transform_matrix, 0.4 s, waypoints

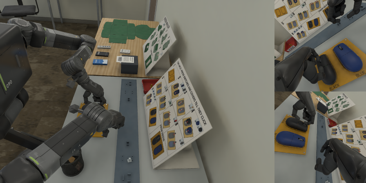R 466 -113 877, 0 -1 -100, 38 93 -1, 11, tips 18 28 106, 18 66 108, 6 43 74, -9 40 66, -21 39 59. L 372 56 844, -10 -10 -99, -99 1 10, 11, tips 17 -28 106, 18 -65 108, 6 -43 74, -10 -40 66, -21 -39 60. Base. Camera 525 -576 1493, 6 76 -65, 100 -2 7
right matrix: -0.925 0.380 -0.001 0.466 0.380 0.925 -0.008 -0.113 -0.002 -0.008 -1.000 0.877; gripper: 0.011; thumb: 0.018 0.028 0.106; index: 0.018 0.066 0.108; middle: 0.006 0.043 0.074; ring: -0.009 0.040 0.066; little: -0.021 0.039 0.059
left matrix: -0.003 -0.995 -0.101 0.372 -0.995 0.013 -0.101 0.056 0.102 0.100 -0.990 0.844; gripper: 0.011; thumb: 0.017 -0.028 0.106; index: 0.018 -0.065 0.108; middle: 0.006 -0.043 0.074; ring: -0.010 -0.040 0.066; little: -0.021 -0.039 0.060
base: 0.000 0.000 0.000

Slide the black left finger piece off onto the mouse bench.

right gripper: 0.012; index: 0.017 0.065 0.108; ring: -0.010 0.040 0.065
left matrix: -0.004 -0.996 -0.094 0.370 -0.994 0.014 -0.105 0.056 0.105 0.093 -0.990 0.832; index: 0.018 -0.066 0.108; middle: 0.006 -0.043 0.075
